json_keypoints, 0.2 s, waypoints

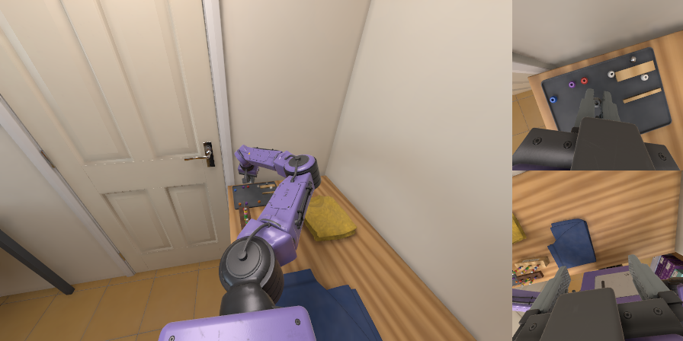R 356 46 496, 0 0 -100, 0 -100 0, 94. L 112 841 85, 15 35 -93, 92 -39 0, 14. Base. Head 84 33. Camera 60 89 636, 9 83 -55, 99 -10 0
{"right": {"points": [355.8, 46.1, 616.2, 355.6, 103.1, 496.2, 355.6, -10.9, 496.2]}, "left": {"points": [94.0, 799.1, 196.0, 127.3, 834.4, 85.0, 96.0, 847.9, 85.1]}, "base": [0.0, 0.0, 0.000], "head": [1.466, 0.577]}

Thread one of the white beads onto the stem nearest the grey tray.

{"right": {"points": [355.3, 46.1, 616.8, 355.2, 103.2, 496.9, 355.2, -10.8, 496.8]}, "left": {"points": [60.2, 723.2, 235.6, 101.6, 746.1, 124.3, 79.5, 766.5, 124.3]}}
